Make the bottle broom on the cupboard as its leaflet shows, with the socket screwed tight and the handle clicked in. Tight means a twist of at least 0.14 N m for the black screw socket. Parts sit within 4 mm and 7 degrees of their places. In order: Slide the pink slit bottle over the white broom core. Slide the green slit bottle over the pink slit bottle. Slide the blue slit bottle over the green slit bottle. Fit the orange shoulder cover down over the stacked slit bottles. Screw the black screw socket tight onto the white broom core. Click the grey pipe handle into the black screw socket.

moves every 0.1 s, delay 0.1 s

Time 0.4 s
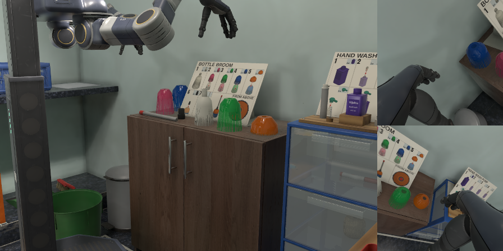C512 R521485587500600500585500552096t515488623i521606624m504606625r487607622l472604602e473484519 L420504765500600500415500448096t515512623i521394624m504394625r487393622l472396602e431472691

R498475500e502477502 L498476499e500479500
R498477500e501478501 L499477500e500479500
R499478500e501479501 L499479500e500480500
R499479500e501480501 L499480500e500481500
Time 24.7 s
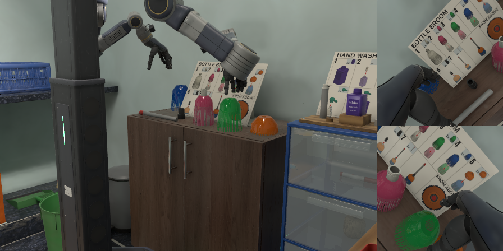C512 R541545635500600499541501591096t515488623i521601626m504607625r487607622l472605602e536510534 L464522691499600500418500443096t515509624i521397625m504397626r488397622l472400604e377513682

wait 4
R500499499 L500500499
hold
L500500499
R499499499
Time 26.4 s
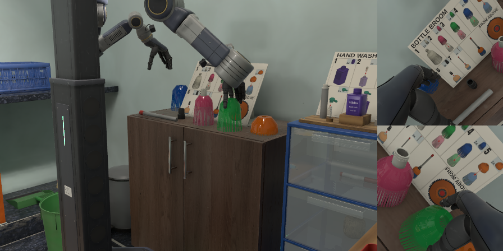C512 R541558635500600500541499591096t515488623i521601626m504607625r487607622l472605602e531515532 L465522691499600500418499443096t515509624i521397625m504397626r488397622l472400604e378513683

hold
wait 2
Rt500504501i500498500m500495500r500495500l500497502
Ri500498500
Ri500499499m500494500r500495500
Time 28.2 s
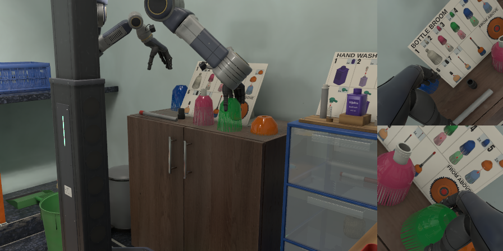C512 R541559635501600500541499591084t515498625i521599626m504594625r488593622l472595607e530515532 L465522691499600500418499443096t515509624i521397625m504397626r488397622l472400604e378513683

Rm500491500r500499500l500499501
hold
hold
hold
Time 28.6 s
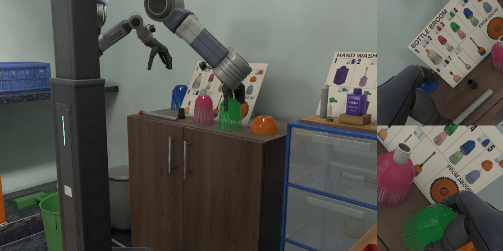C512 R541559635500600500541499591081t515499625i521597627m504592626r488592622l472594608e530515532 L465522691499600500418499443096t515509624i521397625m504397626r488397622l472400604e378513683

hold
R499491499
R499477499
R499463500e516484506
R498454501e520479509
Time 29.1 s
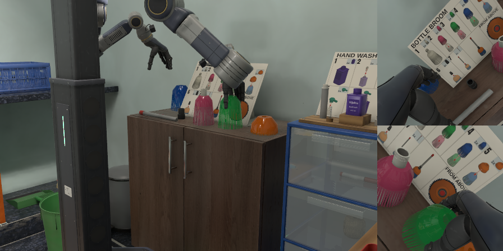C512 R541555635500600500541499591080t515499625i520597627m504592626r488592622l472593608e532514532 L465522691499600500418499443096t515509624i521397625m504397626r488397622l472400604e378513683

R497450503e521478513
R495449505500499500500e521477516 L499500499
R492450506t498507500m501495499e521475520
R490451508500498500500e520474523
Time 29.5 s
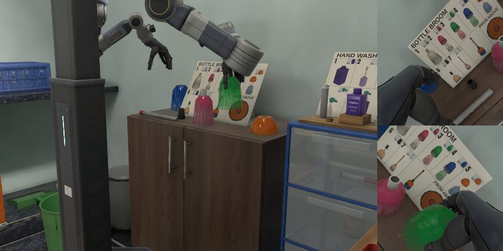C512 R540534636501600501541499591079t515500625i520597627m504591626r488592622l472593608e541504537 L465522691499600500418499443096t515509624i521397625m504397626r488397622l472400604e378513683

R485455513500497500500e519472528
R479460519500496501500t500507501m500494500
R473472525500496500500i500499500m500493500
R468486530500495500500
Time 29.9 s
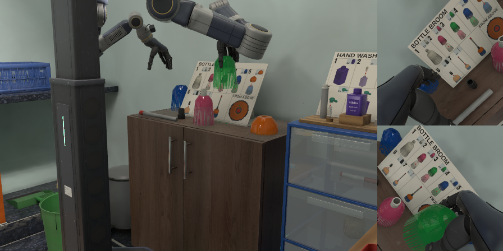C512 R532512644500600501536499593079t514501625i521597627m504591625r488592622l472593608e550491554 L465522691499600500418499443096t515509624i521397625m504397626r488397622l472400604e378513683

R465497533500494500500t500506500m500494500
R465504533500494500500e498494542
R472511526500495500500e496498531
R484517514t500507500m500493499r500499500l501499500
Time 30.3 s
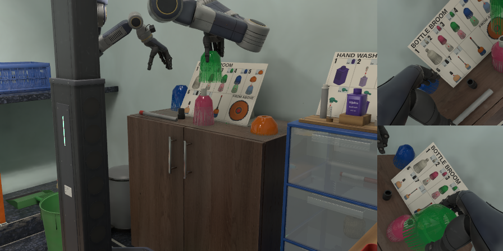C512 R519511656500600500529500596078t514501625i521596627m504591625r488592622l472593608e550488568 L464522691499600500418499442096t515509624i521397625m504397626r488397622l472400604e378513683

R493517504501499500500i500499500
Rr500498500l500499501
R500501498t500508501i500499500m500492500l500499501
Ri500499500r500498500
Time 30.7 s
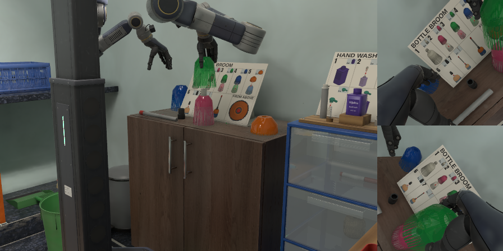C512 R515517661501600500526500596077t514501625i521595627m504591625r488591622l473593608e548491572 L464522691499600500418499443096t515509624i521397625m504397626r488397622l472400604e378513683

hold
R499508499500500501500
R498522499500500502500
R499534499
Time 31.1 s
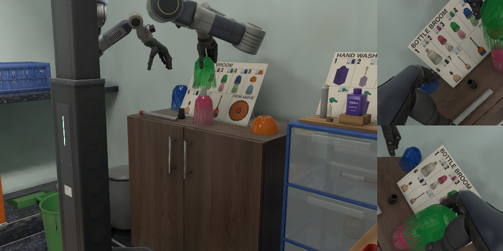C512 R514519661500600500526500596076t515501625i520594627m504590626r488589622l473591609e548492571 L464522691499600500418499443096t515509624i521397625m504397626r488397622l472400604e378513683

R499539499500500501500e493519489
R499541498e493518489
R499542498e491520490
R499540499e490519491
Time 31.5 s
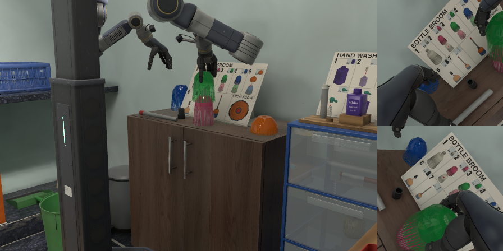C512 R514538660498600500526501596076t515502625i520594627m504590626r488589622l473591609e544503566 L464522691499600500418499443096t515509624i521397625m504397626r488397622l472400604e378513683

R499535499e491516493
R500524499
R500510499
R500501499
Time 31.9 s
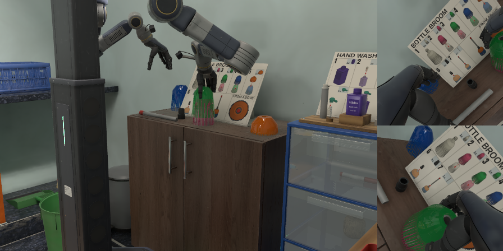C512 R514551661498600500526501596075t515502625i520594627m504590626r488589622l473591609e541508564 L464522691499600500418499443096t515509624i521397625m504397626r488397622l472400604e378513683

hold
hold
Rt500504500m500496500
Rt500499500m500499500
Rt500498500i500502500m500502500r500502500l500501499
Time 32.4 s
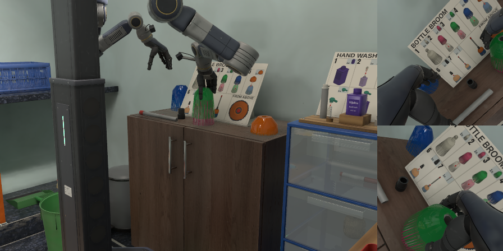C512 R514551661498600500527500596076t515501625i520594627m503590626r488589622l473591609e541508564 L464522691499600500418499443096t515509624i521397625m504397626r488397622l472400604e378513683

Rt500497500i500503500m500503500r500503500l500503499
Ri500501500r500503500
Ri500497500r500502500l500501500
Rt500499500m500504500r500504500l500503499
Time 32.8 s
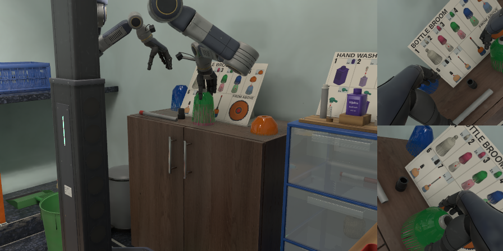C512 R514551661498600500527500596081t515498625i520595627m503593626r488592622l472594607e541508564 L464522691499600500418499443096t515509624i521397625m504397626r488397622l472400604e378513683

Rt500498500i500501499m500506500r500507500l500506497
Ri500504499
Rt500498500i500505499r500504500
Rm501501500l499503499
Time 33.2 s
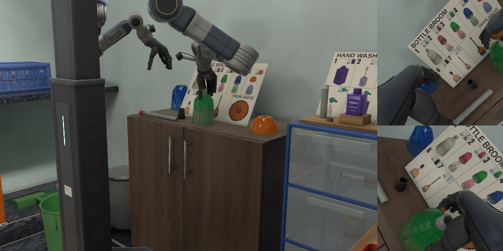C512 R514551661498600500527500596086t514496625i521596626m503599626r488598622l473597606e541508564 L464522691499600500418499443096t515509624i521397625m504397626r488397622l472400604e378513683

hold
hold
hold
Rt501493498i501508498m500507499r500507500l500505497 L503500516500499500500t500507498i500493497m500492498r500492498l500494496
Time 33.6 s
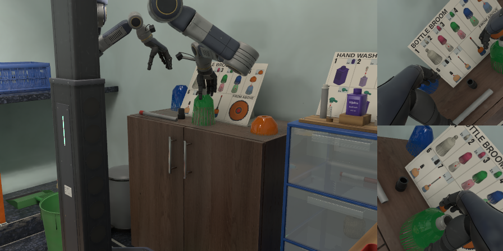C512 R514551661498600500527500596089t514495625i521598626m504599626r488599622l472600605e541508564 L464522691499600500418499443096t515509624i521397625m504397626r488397622l472400604e378513683

R499497499 L507502534500498500500t500508496i500492496m500491497r500491497
R500485499m500506500r500506500 L510504544500497499500t500507497
R501471499 L512507548501497499500e506491509
R504461493500502500500 L514509550501497499500t502502499
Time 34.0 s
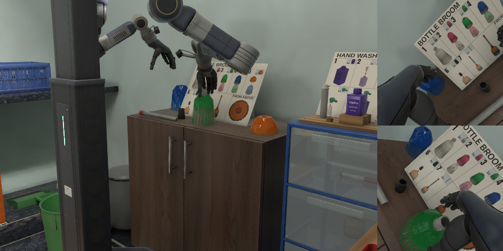C512 R514547660498600500527500596096t515489623i521606624m504606625r487606622l472604602e542507564 L468523706500600499420499440096t515516621i521390622m504389623r488389619l473397603e379512685

R508459486500504500500 L515511549501497500500
R518470474500507499500e509487481 L516514547501497500500
R525482464500509499500e505492467 L517517546501497499500t499500500
R528489460500511500500e501498460 L519519544501497499500t498500500
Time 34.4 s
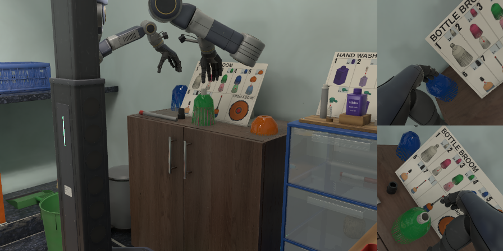C512 R521531651499600501536500593096t515488623i521606624m504607626r487607622l472604602e546500556 L476531731500600499423499436096t517517620i521389621m504388623r488388619l473397603e387507690

R528491459499511500500 L520520543
R529491459499511500500 L520522543501498499500
R529490460500511500500 L519522543501497499500e529488510
R528491461500511500500 L517518537
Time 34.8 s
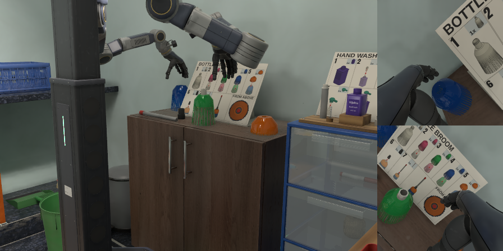C512 R534527633499600501551500586096t515488623i521606624m504607626r487607622l472604602e543501538 L485540750500600499425499433096t515517620i521389621m504388623r488388619l473397603e398503695

R528491460499511499500e488495463 L513514528
R528491460499511499500e487494465 L507508515
R527491461499511500500e486495467 L502502505501499500500
R523492466499509500500
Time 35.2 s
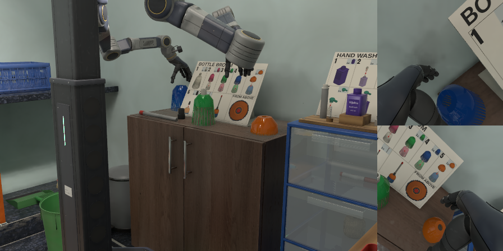C512 R546524616500600500565500576096t515488623i521606624m504607626r487607622l472604602e536499521 L489544758500600500426500433096t515517620i521389621m504388623r488388619l473396603e405500696

R518493474500507499500
R509496486
R502499496500501500500
R500500500
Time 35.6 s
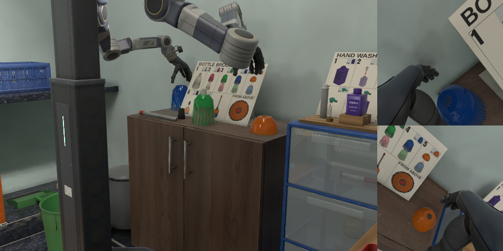C512 R551522609500600501570499572096t515488623i521606624m504607626r487607622l472604602e532499516 L489544758500600500426500433096t515517620i521389621m504388623r488388619l473396602e405500696

hold
L499500499
L499508499
L499517499
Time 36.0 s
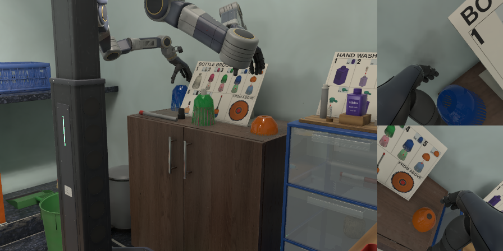C512 R552522609500600500570500572096t515488623i521606624m504607626r487607622l472604602e532499516 L489545758500600500426500433096t515517620i521389621m504388623r488388619l473396602e405500696

L499522499500500499500
L499523499
L499522500
L500519499
